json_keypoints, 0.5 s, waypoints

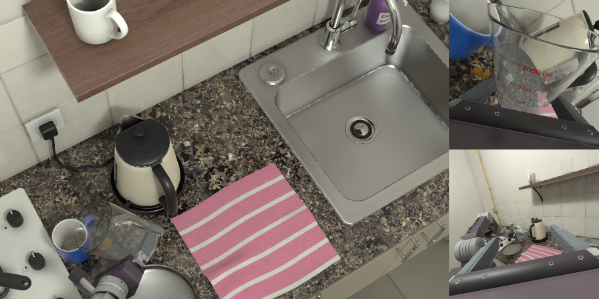R 331 -58 424, 7 99 -7, 100 -7 3, 110. L 303 642 83, 87 -2 -49, 37 -63 68, 107. Camera -172 377 1632, 43 7 -90, 24 -97 3
{"right": {"points": [321.6, -177.4, 432.5, 265.7, -53.3, 422.0, 395.3, -62.8, 425.8]}, "left": {"points": [198.3, 644.4, 142.3, 326.4, 602.3, 126.3, 279.4, 682.6, 40.4]}}

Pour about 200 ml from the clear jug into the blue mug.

{"right": {"points": [321.4, -177.6, 432.4, 265.6, -53.5, 422.1, 395.2, -63.0, 425.9]}, "left": {"points": [196.4, 647.7, 150.6, 322.7, 606.9, 136.8, 281.2, 674.4, 51.1]}}
